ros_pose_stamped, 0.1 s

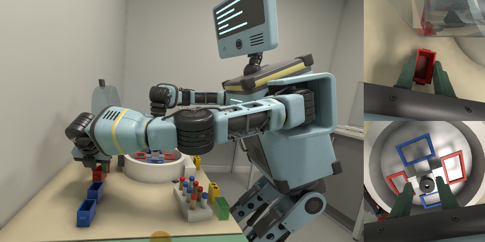R 498 9 122, 0 0 -100, -100 -6 0, 40. L 669 185 57, 0 -57 -82, -100 0 0, 29. Base. Camera 415 819 366, -3 -99 -17, -99 1 10
right_pose: {position: {x: 0.4982, y: 0.0092, z: 0.1223}, orientation: {x: 0.727, y: -0.687, z: 0.001, w: 0.000}}
right_gripper: {position: 0.0398}
left_pose: {position: {x: 0.6686, y: 0.1851, z: 0.0572}, orientation: {x: 0.675, y: -0.675, z: 0.210, w: 0.211}}
left_gripper: {position: 0.0293}
base: {forward: 0.0000, left: 0.0000, turn_left: 0.000}

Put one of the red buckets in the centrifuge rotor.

right_pose: {position: {x: 0.5086, y: -0.0355, z: 0.1193}, orientation: {x: 0.733, y: -0.680, z: 0.001, w: 0.000}}
right_gripper: {position: 0.0366}
left_pose: {position: {x: 0.6444, y: 0.2016, z: 0.0782}, orientation: {x: 0.680, y: -0.668, z: 0.215, w: 0.212}}
left_gripper: {position: 0.0246}
base: {forward: -0.0001, left: -0.0001, turn_left: 0.000}
